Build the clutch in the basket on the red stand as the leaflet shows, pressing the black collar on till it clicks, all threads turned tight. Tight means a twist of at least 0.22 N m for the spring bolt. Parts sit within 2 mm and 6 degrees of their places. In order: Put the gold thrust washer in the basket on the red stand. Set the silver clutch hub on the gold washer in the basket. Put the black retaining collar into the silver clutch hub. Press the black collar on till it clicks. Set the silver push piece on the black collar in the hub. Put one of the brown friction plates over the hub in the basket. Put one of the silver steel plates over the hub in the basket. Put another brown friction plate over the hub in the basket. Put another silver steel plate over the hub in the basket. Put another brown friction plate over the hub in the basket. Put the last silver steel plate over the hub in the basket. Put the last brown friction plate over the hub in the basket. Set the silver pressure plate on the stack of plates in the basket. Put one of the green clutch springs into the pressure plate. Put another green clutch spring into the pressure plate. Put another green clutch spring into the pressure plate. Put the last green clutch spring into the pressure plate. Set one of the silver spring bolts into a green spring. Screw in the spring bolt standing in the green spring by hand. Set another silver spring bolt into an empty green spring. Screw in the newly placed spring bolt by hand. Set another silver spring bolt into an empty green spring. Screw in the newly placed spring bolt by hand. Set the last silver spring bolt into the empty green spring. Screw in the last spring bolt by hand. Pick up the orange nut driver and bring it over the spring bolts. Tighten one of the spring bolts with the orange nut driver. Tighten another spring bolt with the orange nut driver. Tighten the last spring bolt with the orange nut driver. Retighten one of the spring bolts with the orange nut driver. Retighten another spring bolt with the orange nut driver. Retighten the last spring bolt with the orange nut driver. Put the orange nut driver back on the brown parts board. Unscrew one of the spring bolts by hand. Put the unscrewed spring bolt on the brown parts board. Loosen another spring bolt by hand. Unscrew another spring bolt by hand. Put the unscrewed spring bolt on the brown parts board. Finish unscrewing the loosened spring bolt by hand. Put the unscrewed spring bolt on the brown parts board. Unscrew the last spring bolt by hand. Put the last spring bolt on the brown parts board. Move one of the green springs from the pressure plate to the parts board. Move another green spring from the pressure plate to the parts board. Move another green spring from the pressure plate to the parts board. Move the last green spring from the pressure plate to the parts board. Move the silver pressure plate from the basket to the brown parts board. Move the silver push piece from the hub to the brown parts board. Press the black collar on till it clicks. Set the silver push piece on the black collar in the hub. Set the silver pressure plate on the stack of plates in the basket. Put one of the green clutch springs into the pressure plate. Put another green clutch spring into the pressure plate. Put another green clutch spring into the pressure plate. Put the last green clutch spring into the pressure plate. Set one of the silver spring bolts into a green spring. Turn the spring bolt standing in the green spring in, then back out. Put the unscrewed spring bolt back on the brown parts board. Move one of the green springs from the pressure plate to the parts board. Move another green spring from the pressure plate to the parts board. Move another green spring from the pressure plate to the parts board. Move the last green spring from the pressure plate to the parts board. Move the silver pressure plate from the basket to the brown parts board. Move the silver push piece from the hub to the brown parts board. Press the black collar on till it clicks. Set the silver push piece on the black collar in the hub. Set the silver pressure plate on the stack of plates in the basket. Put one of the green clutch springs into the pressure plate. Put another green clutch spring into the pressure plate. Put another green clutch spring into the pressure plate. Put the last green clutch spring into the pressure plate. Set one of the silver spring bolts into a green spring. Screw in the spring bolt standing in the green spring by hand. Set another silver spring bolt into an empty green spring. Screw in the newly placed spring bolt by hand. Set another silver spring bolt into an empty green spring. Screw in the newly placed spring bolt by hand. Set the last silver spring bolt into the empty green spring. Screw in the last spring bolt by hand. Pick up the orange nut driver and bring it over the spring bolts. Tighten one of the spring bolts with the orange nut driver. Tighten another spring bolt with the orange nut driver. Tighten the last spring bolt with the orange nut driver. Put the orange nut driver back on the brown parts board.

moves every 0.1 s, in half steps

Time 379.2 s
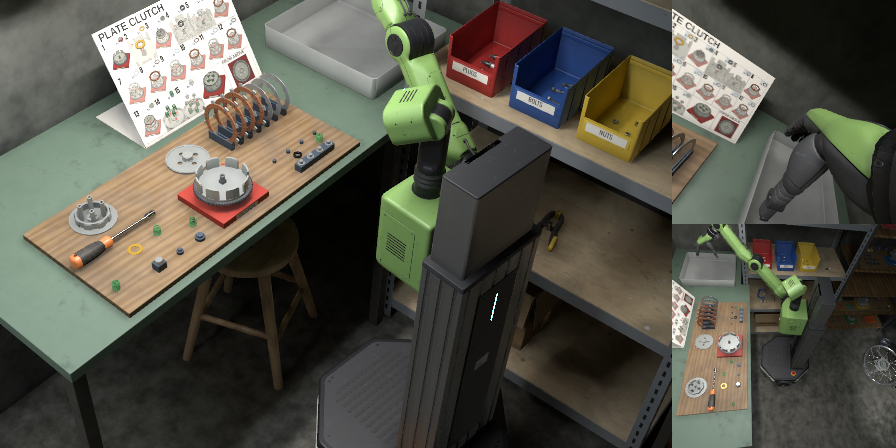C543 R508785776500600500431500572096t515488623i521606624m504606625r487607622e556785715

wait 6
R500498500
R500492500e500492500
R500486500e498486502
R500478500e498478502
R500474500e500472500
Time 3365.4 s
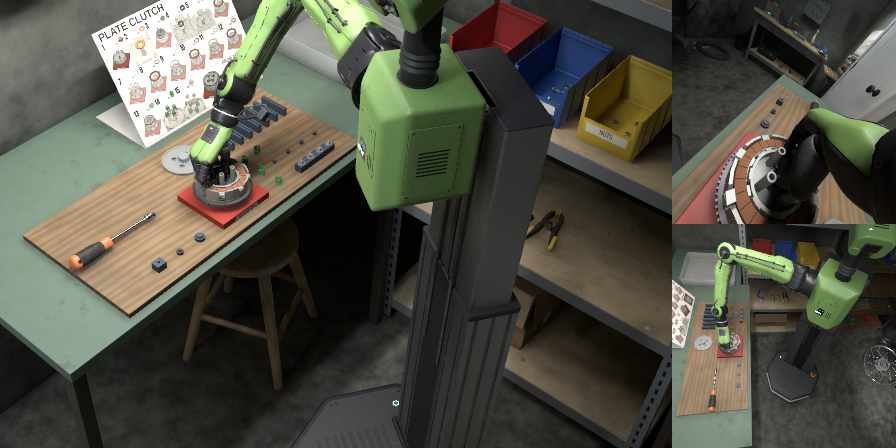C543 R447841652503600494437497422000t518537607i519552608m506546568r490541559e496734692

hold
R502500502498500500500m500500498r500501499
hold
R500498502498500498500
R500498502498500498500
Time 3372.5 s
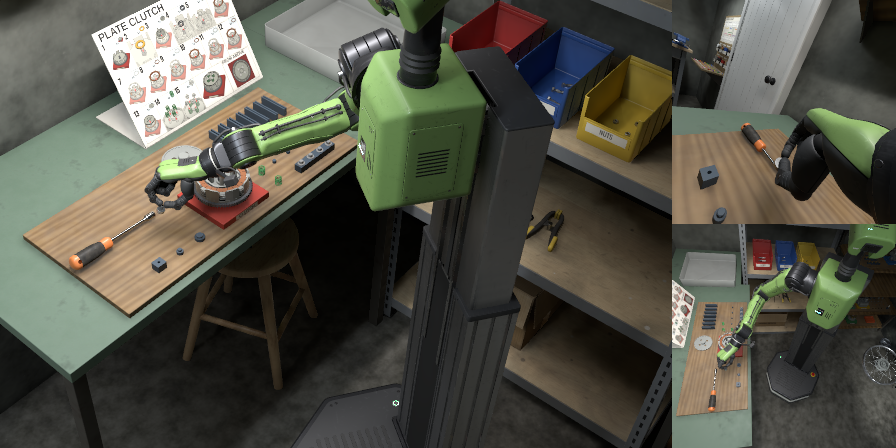C543 R420836624460590482408461509000t517537606i519553608m506544568r490542560e528797667

R491522490499522484500
R491522490499520482500
R491520490501520480500
R492522492501518480500
R494524494501516478500
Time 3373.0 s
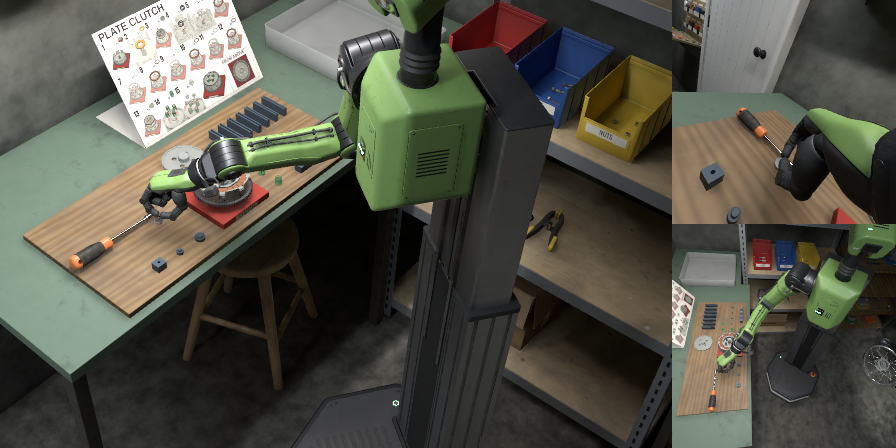C543 R419842622473595488406477525000t517537606i519553608m506544568r490542560e523806654

R494526494503516478500
R494524494503514476500
R494524494503512476500
R494522494503512478500
R496518496501510482500
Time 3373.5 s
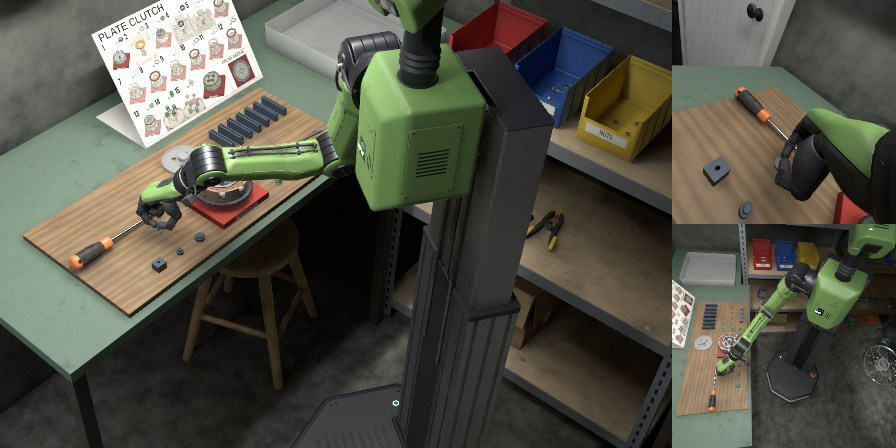C543 R418848621492599491407495536000t517537606i519553608m506544568r490542560e515810643

R498512496501506486500
R500506498
hold
R502500500500500500500
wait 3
R498504498
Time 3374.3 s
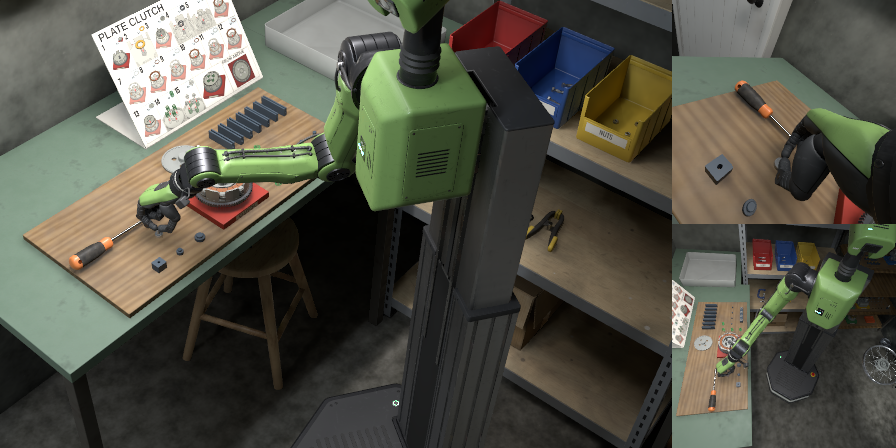C543 R418850621496600492407500538000t517537606i519553608m506544568r490542560e513811641

R498510498
R498516498500498500500
R500518500
R502516500500498500500
R500514500500498500500
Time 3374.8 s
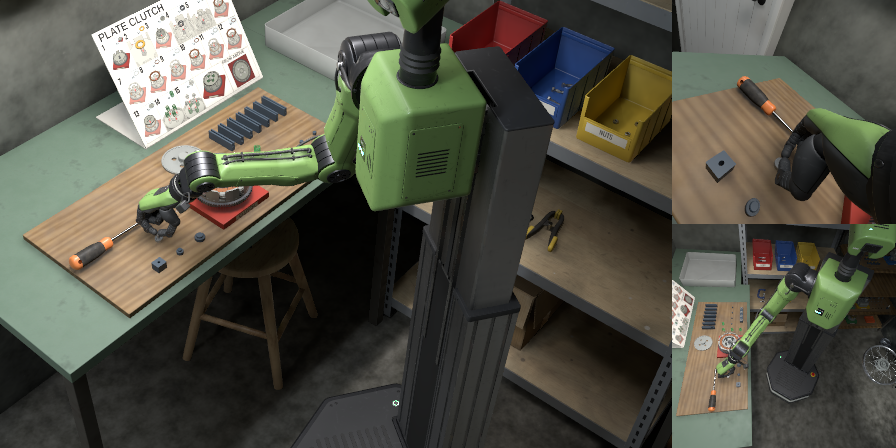C543 R418853621497600492407500536000t517537606i519553608m506544568r490542560e513811640

R500510500
hold
Rt502503499
hold
hold
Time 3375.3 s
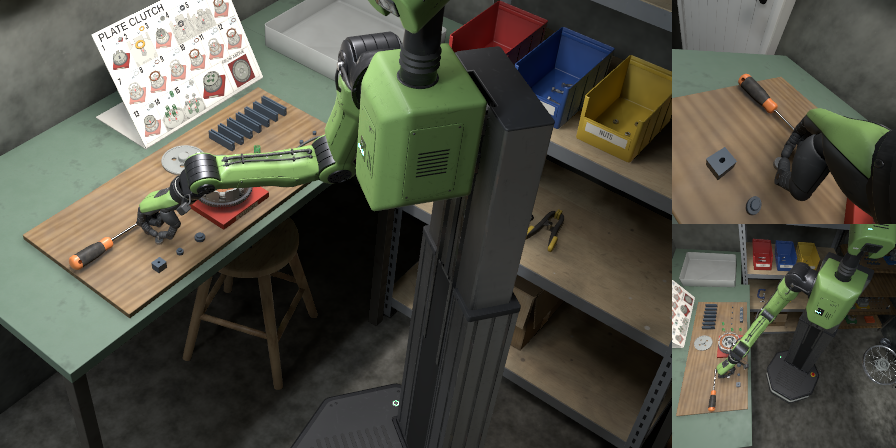C543 R418855621497600492407500536000t518537606i519552608m506544568r490542560e513811640

Rt500501499i500499499
Rt499500500i500500501
Rt499498500i500502500
Rt499497500i499503500
Rt500494500i499508499m500500501r500500501
Rt500491500i499512500m500500502r500499503
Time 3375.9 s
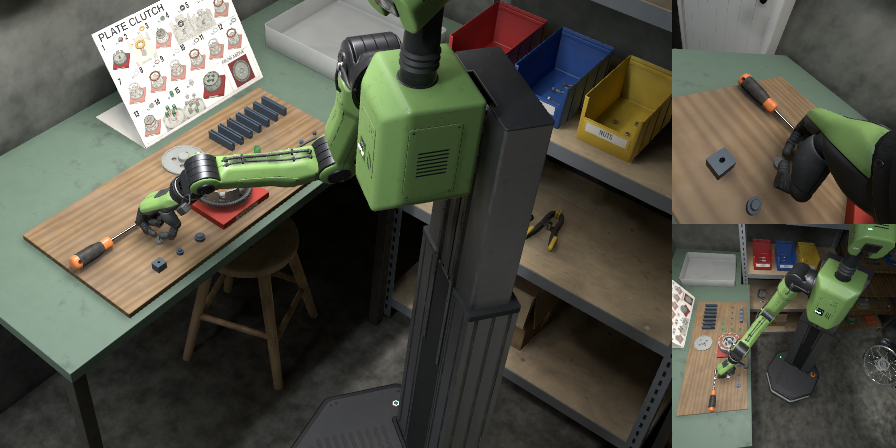C543 R418855621497600492407500536003t517533606i518558608m506544569r490542561e513811640

Rt500494500m500500502r500499504
Ri499505500m500500502r500499504
Rm500500504
Rr500500502
Rr500500501
hold
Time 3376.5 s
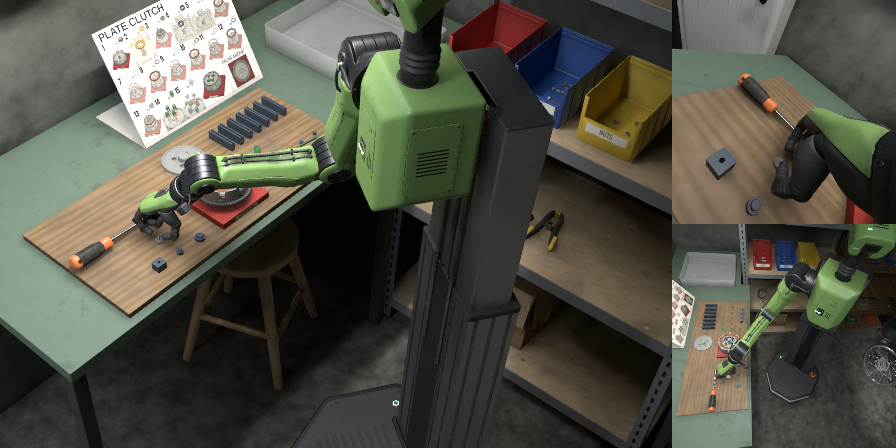C543 R418855621497600492407500536012t517528606i517566608m506544574r490541566e513811640

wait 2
R500494500
R500482500500502500500
R500468500500504500500
R500460500500506500500
R500460500500506500500
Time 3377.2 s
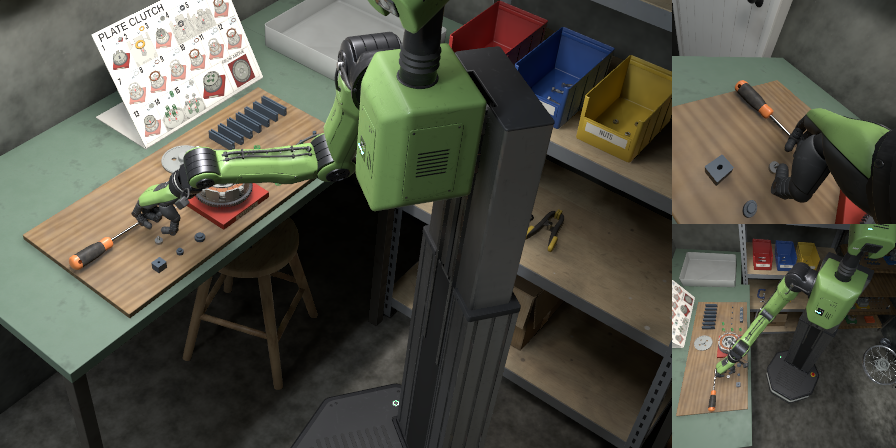C543 R418849621496600492408500538012t517528606i517566608m506544574r490541566e512811641

R500464498500506498500
R502476498
R500488500
R500496500500500500500
hold
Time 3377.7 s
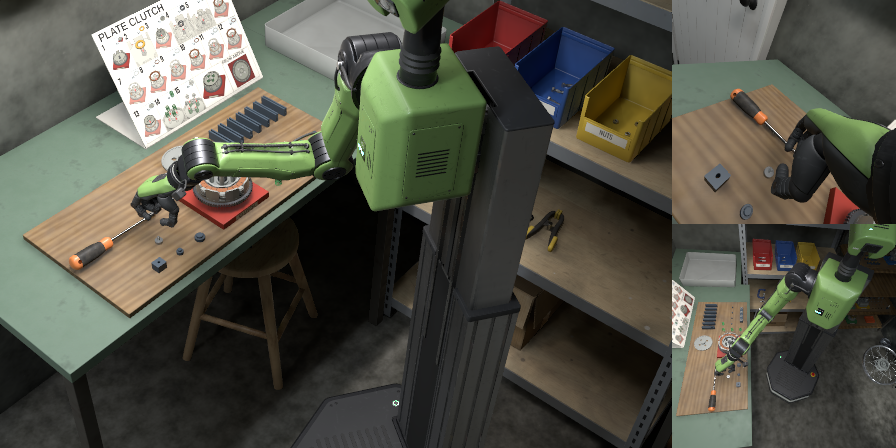C543 R418844621497600492409500541012t517528606i517566608m506544574r490541566e510810641

R500500500
hold
hold
R500490500500498502500
R500480500502498504500
R500462500502496508500
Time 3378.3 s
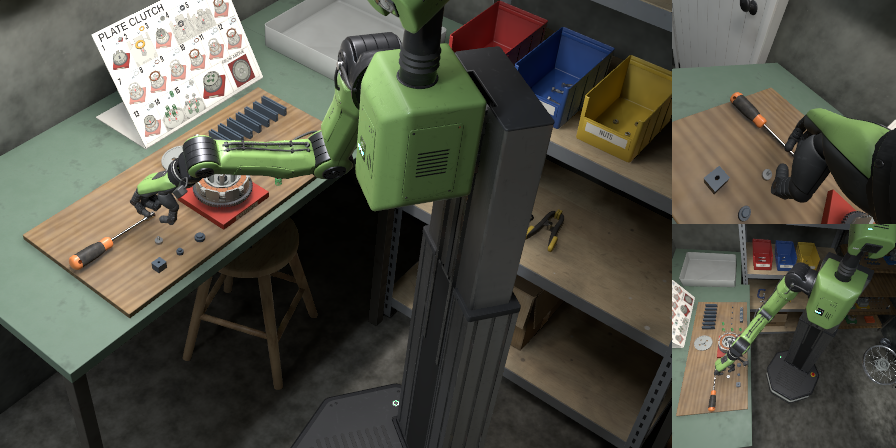C543 R418841621495600493408498540012t517528606i517566608m506544574r490541566e510810642

R500448500505494510500
R502438500505494512500
R502440498505494512500
R504454498503496510500
R504470498502496506500
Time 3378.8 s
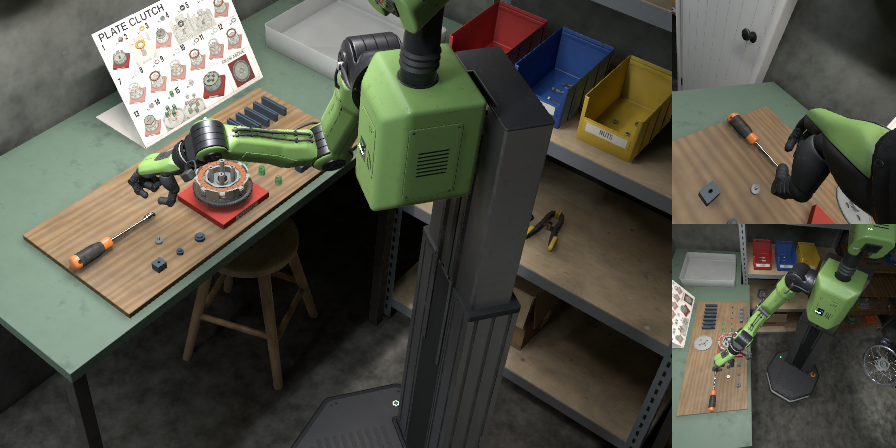C543 R418827621485599495407488535012t517528606i517566608m506544574r490541566e510808646

R502486500
hold
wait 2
Rt501500501i500501502
Rt501494509i498509511
Rt501479517i497524517
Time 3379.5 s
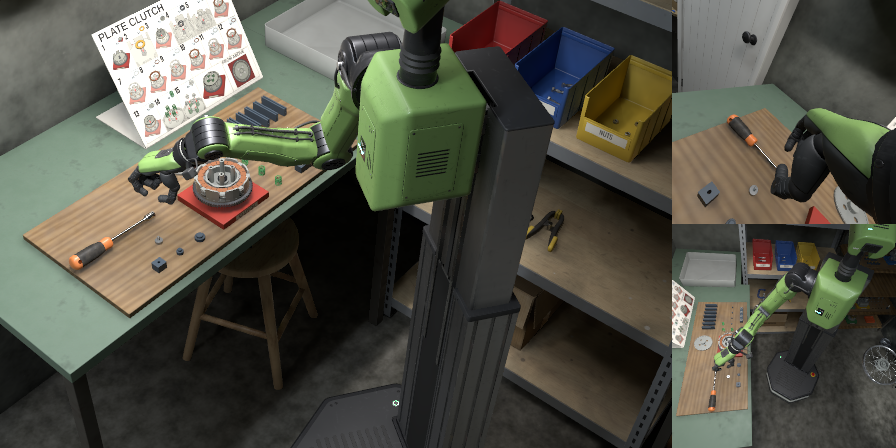C543 R418826621485599496407487534014t518527609i517568612m506544574r490541566e510808646

Rt500469516i498532513
Rt498469508i500525505
Ri501515498
Rt498490498
hold
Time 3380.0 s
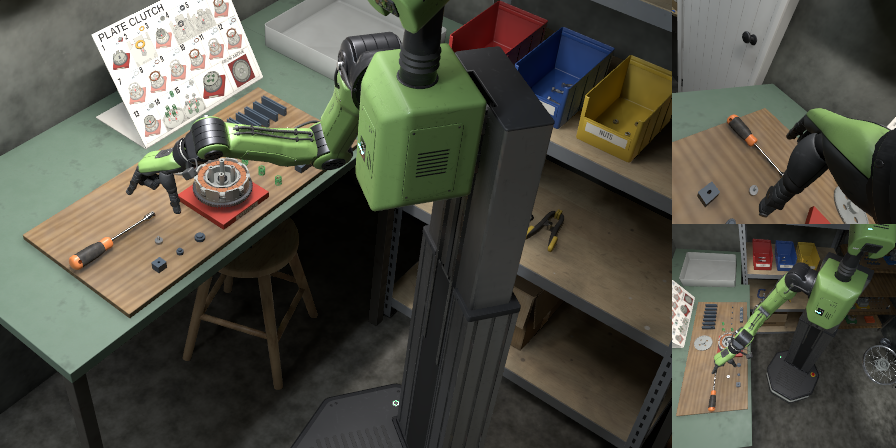C543 R418826621485599496407487534068t516490624i515602625m506544574r490541566e510808646

Rt499498499
hold
B500500495
B500500482
B500500463
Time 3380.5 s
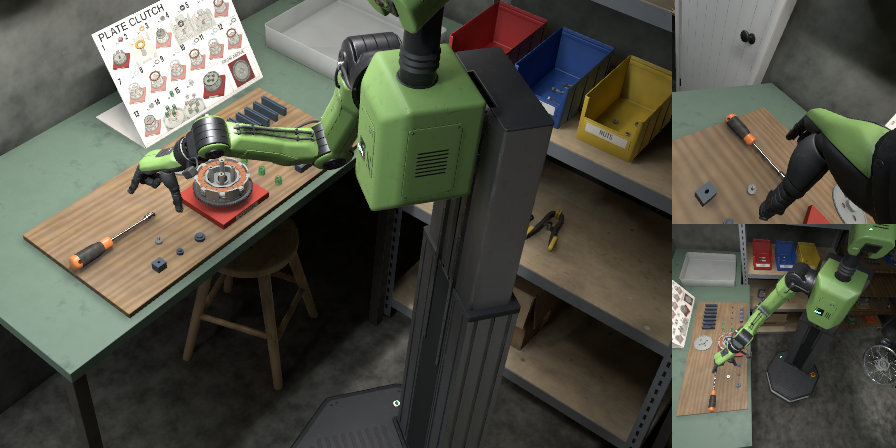C543 R419826623485599497408487536069t515488623i515601625m506544574r490541566e511808647

R502500502 B500500447
R502500504 B500500439
B500500441
B500500452
R500500498500500500500 B500500470
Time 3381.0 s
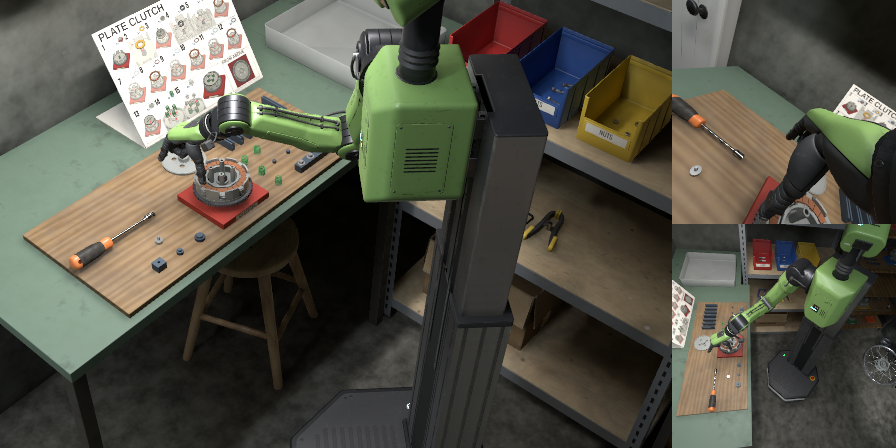C543 R430826649484599499416487553069t515488623i515601625m506544574r490541566e526808655

hold
R498498496
hold
hold
hold
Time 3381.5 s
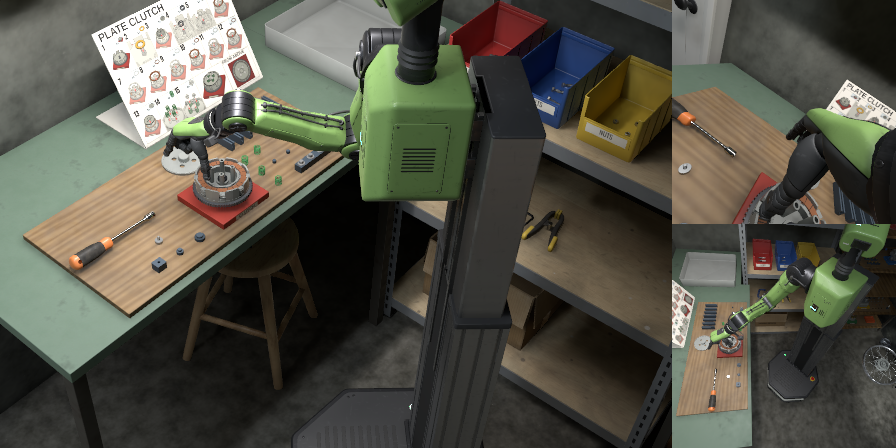C543 R432826651485599500417487555069t515488623i515601625m506544574r490541566e527808655

hold
hold
hold
R510500503502500498500t500514501i500493500
R522500507504502494500t500518501i500489500
R541500512505502490500t500516501
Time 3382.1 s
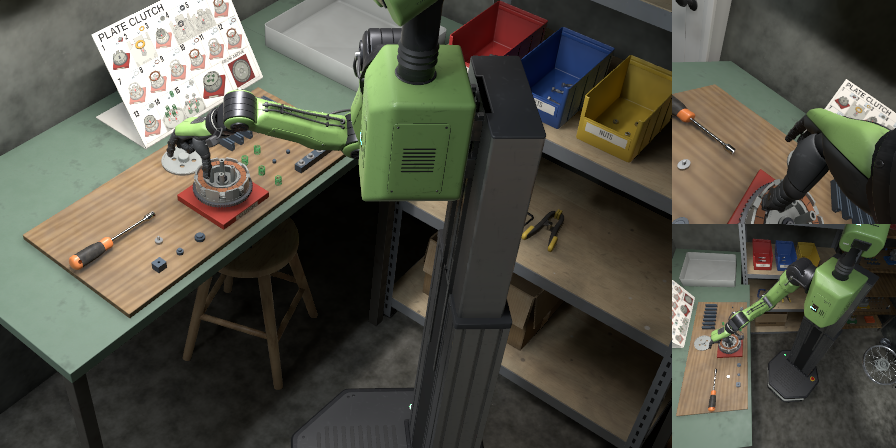C543 R434826651486599501417488555054t515500624i515594626m506544574r490541566e528808656

R555498515509504485500t500514500i500490499
R565502518511504481500t500514500i500488500
R563504518509504481500t500513500i500487500
R549510513507502486500t500510500i500487500
R530510506503502490500t500509500i500488500
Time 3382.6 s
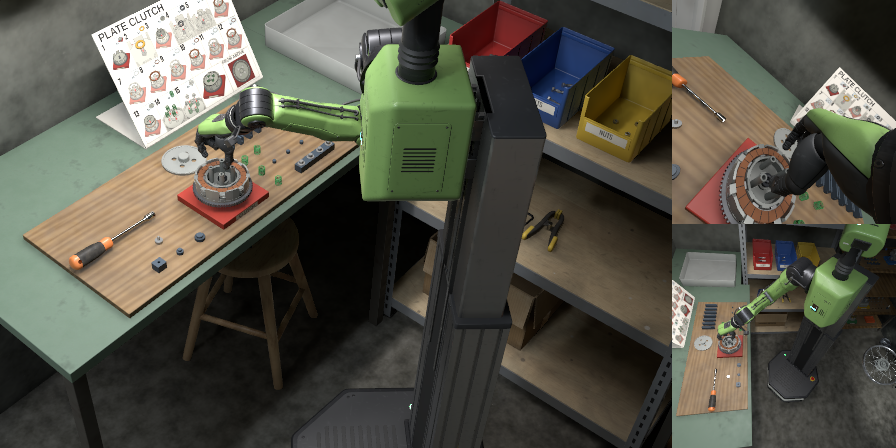C543 R449827656500600508418495557026t515519624i515576625m506544574r490541566e535805662

R514506501t500508500i500489500
R504502500t500507500i500496500
Rt500502500i500496500
Rt500499500i500499500
Rt500503499i500494499m500500499r500500499
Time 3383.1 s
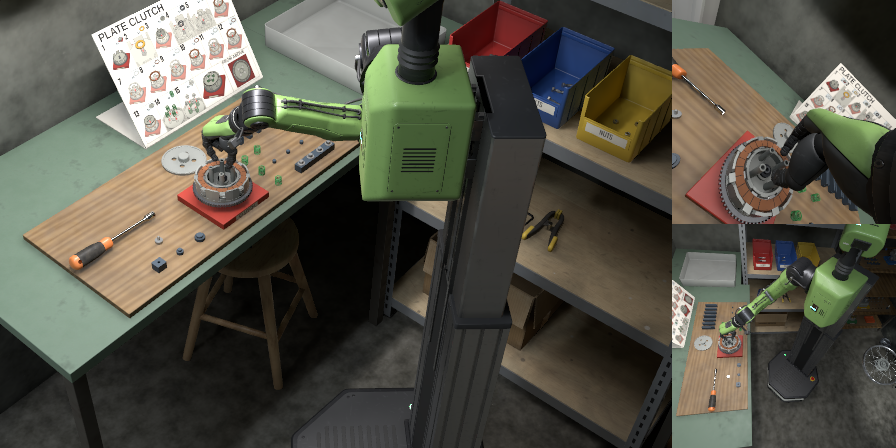C543 R451828656502600509418497557013t515526624i515566625m506544574r490541566e536805662

Rt500502500i500499500m500500501r500499500
Rt500503499i500497499m499500500
Rt500500501i500501501m500500501r500500501
Rt500502500i500497500m500500499r500501500
Rt500505499i501494499m500500497r500500497
Rt500499500i500501500m500500501r500500501
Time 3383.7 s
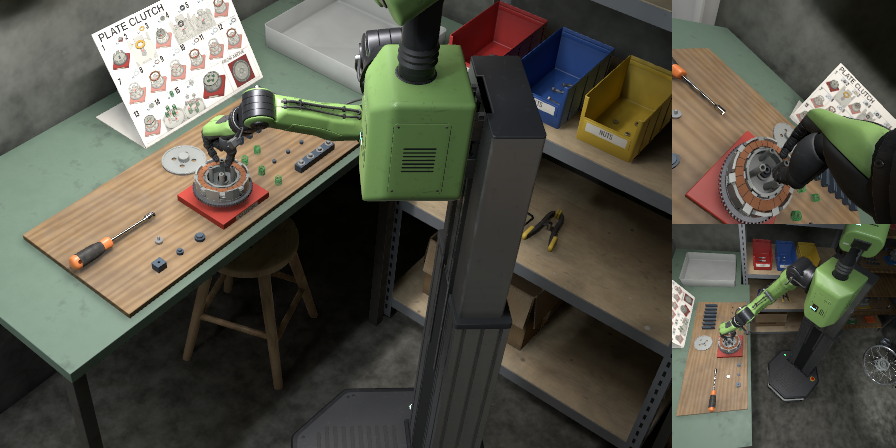C543 R451828656502600509418497557005t515532624i516560625m506544572r490540564e536805662

Rr500500501
Ri499505501m500500502
hold
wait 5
R500502500500502502500
R500504502498504502500
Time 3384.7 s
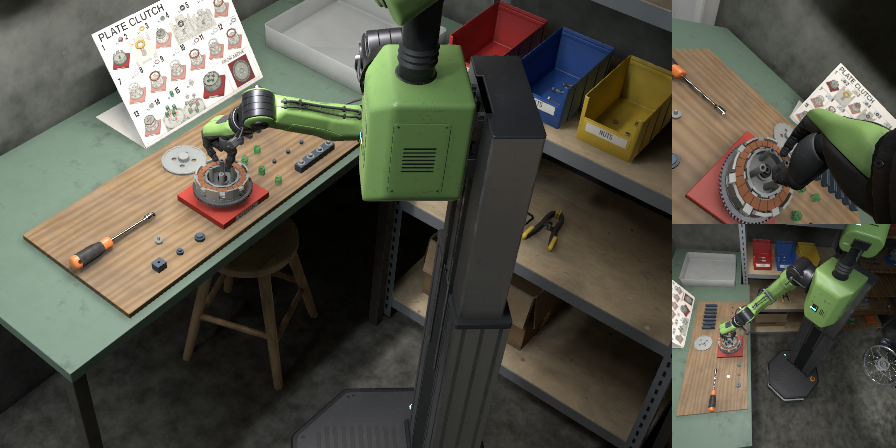C543 R451828656502600509418496557011t515528624i515565626m506544574r490540566e536805662

R500506502496506502500
R500506502496508504500
R500508504496508504500
R500508504496508504500
R500510502496506502500
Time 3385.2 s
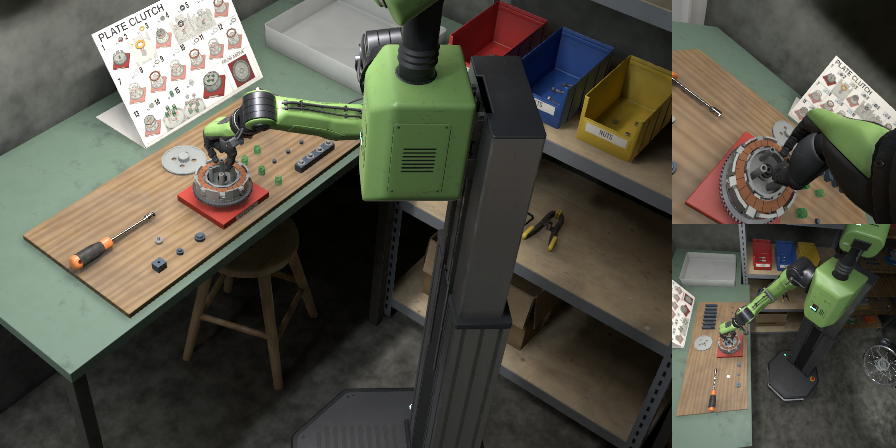C543 R451830657499600505422496563011t515528624i515565626m506544574r490540566e538804663

R500514502
R500522500498498500500
R500526500498494502500
R502526500500492502500
R502522500500494500500
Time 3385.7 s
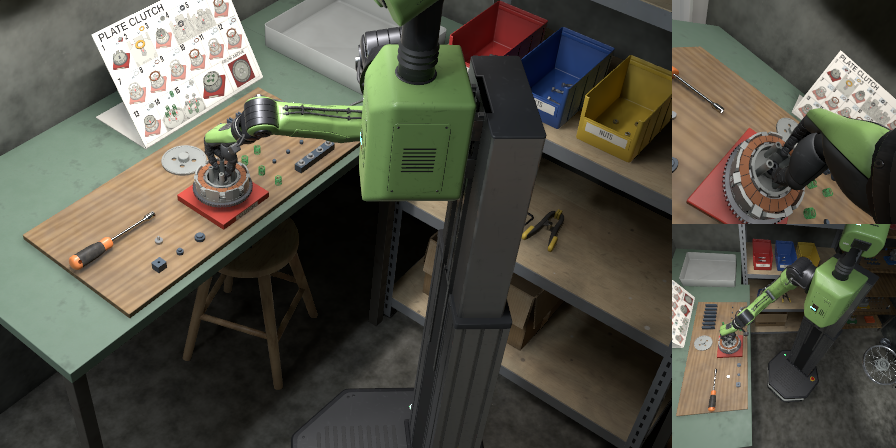C543 R451835657498600504421496561011t515528624i515565626m506544574r490540566e541804663

hold
hold
R498500500
Rt500502500i500498500
R500500500t500507498i501492498m500500499r500500499
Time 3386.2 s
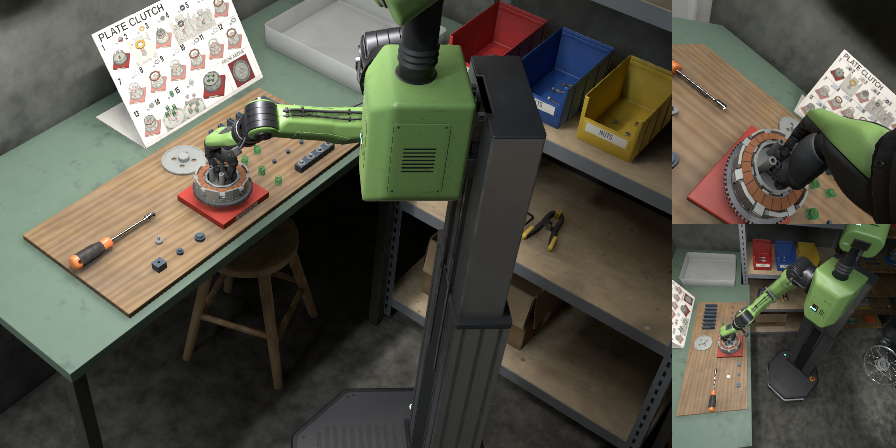C543 R451837657498600504420497560009t515529624i515564626m506544574r490540566e541804662

Rt500503500i500496500m500499500r500499500
Rt500504499i500495499r500500499
Rt501511497i502490496m500500497r500500498
Rt500499500i500499500m500501500r500501500
Rt500505499i501494499m500500499r500500499
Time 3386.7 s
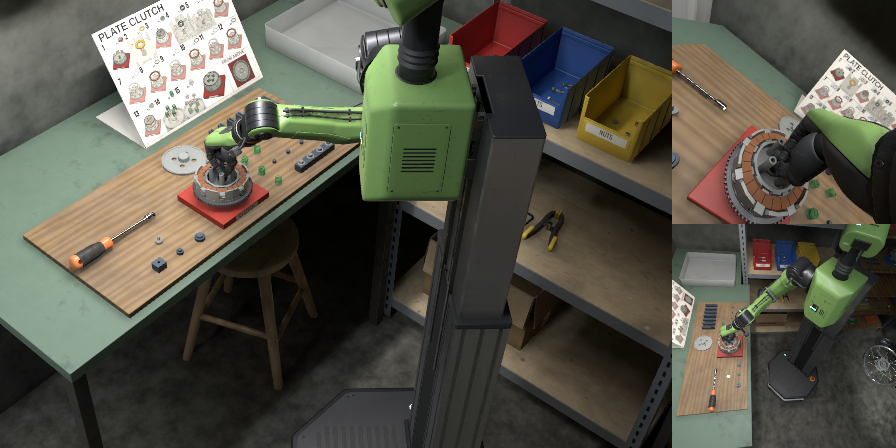C543 R451837657498600503420497560000t516537622i517555624m506544573r490541565e541804662

Rt499495503i498507503m500500502r500500502
R500502500500498500500t500504499i500498499m499500500r500499500
R500506500t500496501i499506501m500500501r500500501
R500506500500498500500
hold
